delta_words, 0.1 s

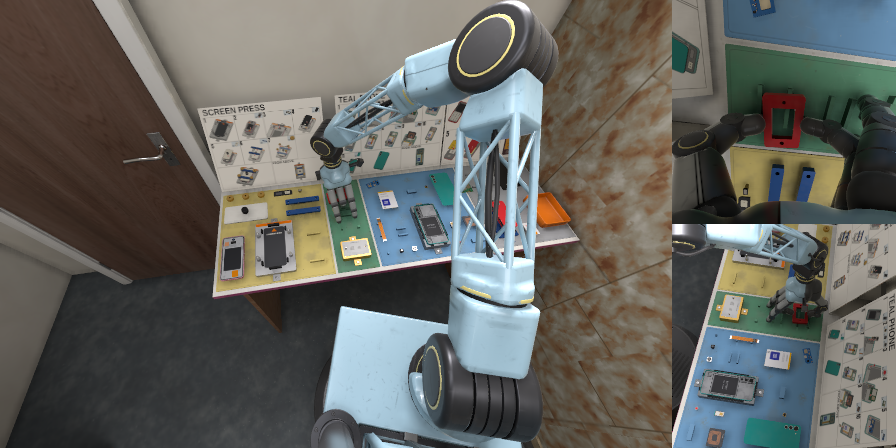R 14 797 637, 14 99 4, 23 1 -97, 43, tips 0 -36 158, 30 102 173, 0 31 160, -30 106 171. Camera 816, 0 84 54, 100 0 0

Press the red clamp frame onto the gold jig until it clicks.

R up 5 away 1 tipaway 0 close 15t500505498i500495502m500491497r500493504
